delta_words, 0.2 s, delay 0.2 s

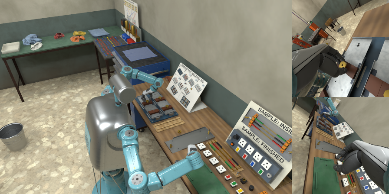R 219 1007 821, 6 97 25, 20 -26 94, 22, tips 15 29 124, 22 65 125, 4 65 125. L -28 1132 1562, 0 100 0, 100 0 -8, 19, tips 14 -28 124, 24 -61 126, 6 -64 125. Base. Camera 1198, -2 57 82, 100 4 0

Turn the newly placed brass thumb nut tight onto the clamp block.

R right 0 open 1t500500500i500500500m500500500 L up 1 near 1 ccw 33 open 6t500504500i499496500m500497500 B500500500
